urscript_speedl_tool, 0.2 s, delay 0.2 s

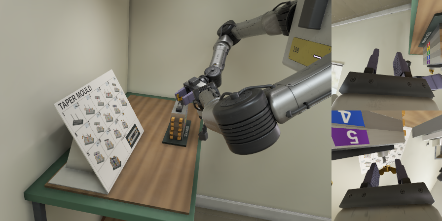R 96 351 993, -76 43 -50, 55 0 -84, 41. L 221 390 850, 40 76 50, -78 0 62, 38. Base. Camera 542, 3 38 92, 100 -8 0

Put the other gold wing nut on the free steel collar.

speedl(in_tool([0.026, 0.001, 0.013, 0.00, 0.00, 0.00]), a=5) # right
rq_move(177) # right
speedl(in_tool([0.000, 0.000, 0.000, 0.00, 0.00, 0.00]), a=5) # left
rq_move(153) # left
set_base([0.000, 0.000, 0.00])
